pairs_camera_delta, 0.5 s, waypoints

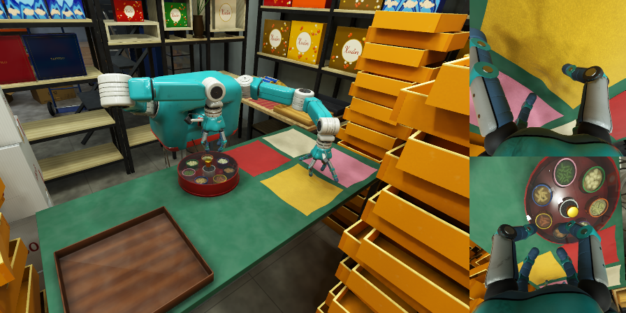R -80 -39 936, -4 85 52, 60 -40 69, 48, tips 0 -30 123, 31 0 124, 0 31 123, -31 0 123. L 356 64 1086, -3 85 53, -81 28 -51, 61, tips 0 38 123, 96 0 109, 0 -37 124, -95 0 110. Base. Camera 648, 4 -85 -52

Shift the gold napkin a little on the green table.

R: grip=+1 thumb thumb_x=+0 thumb_y=+0 thumb_z=+0 index index_x=+0 index_y=+0 index_z=+0 middle middle_x=+0 middle_y=+0 middle_z=+0 ring ring_x=+0 ring_y=+0 ring_z=+0 | L: position x=-10 y=+4 z=-5 grip=-2 thumb thumb_x=+0 thumb_y=-1 thumb_z=+0 index index_x=+1 index_y=+0 index_z=+0 middle middle_x=+0 middle_y=+1 middle_z=-1 ring ring_x=-2 ring_y=+0 ring_z=-2 | base forward=+0 left=+0 turn_left=+0.0
